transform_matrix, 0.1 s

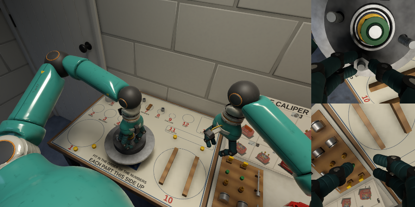R 423 -266 210, 0 0 -100, 55 84 -1, 28, tips 0 -23 145, 12 22 146, -12 22 146. L 360 32 132, 0 1 -100, 87 -49 0, 14, tips 0 15 144, 12 -16 146, -12 -16 146. Base. Camera 24 -195 710, 68 28 -67, 42 -91 5
right matrix: -0.836 0.548 -0.005 0.423 0.548 0.836 -0.003 -0.266 0.002 -0.005 -1.000 0.210; gripper: 0.028; thumb: 0.000 -0.023 0.145; index: 0.012 0.022 0.146; middle: -0.012 0.022 0.146
left matrix: 0.488 0.873 0.000 0.360 0.873 -0.488 0.007 0.032 0.006 -0.004 -1.000 0.132; gripper: 0.014; thumb: 0.000 0.015 0.144; index: 0.012 -0.016 0.146; middle: -0.012 -0.016 0.146
base: 0.000 0.000 0.000

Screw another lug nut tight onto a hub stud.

right matrix: -0.836 0.548 -0.005 0.424 0.548 0.836 -0.003 -0.267 0.002 -0.005 -1.000 0.211; thumb: 0.000 -0.022 0.145
left matrix: 0.855 0.519 -0.005 0.359 0.519 -0.855 0.009 0.031 0.000 -0.010 -1.000 0.132; gripper: 0.000; thumb: 0.000 0.008 0.141; index: 0.012 -0.009 0.143; middle: -0.012 -0.012 0.145
